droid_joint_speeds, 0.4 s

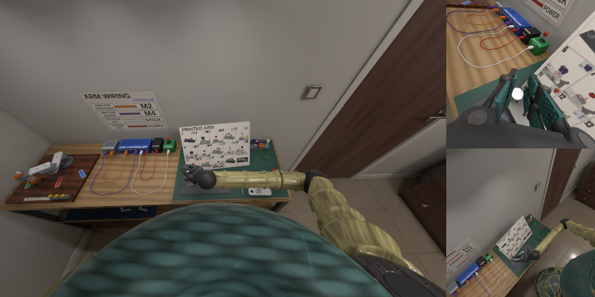R joints 48 22 90 121 7 60 54, 526 237 140, 50 62 -61, 78 -63 0, 22. Torso joints 842. Head 4 52. Camera 125 5 883, 61 4 -79, 7 -100 0

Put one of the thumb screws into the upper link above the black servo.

[-0.02, 0.01, 0.00, -0.01, -0.02, -0.03, 0.01, 1.00, 0.000, 0.00, 0.00]
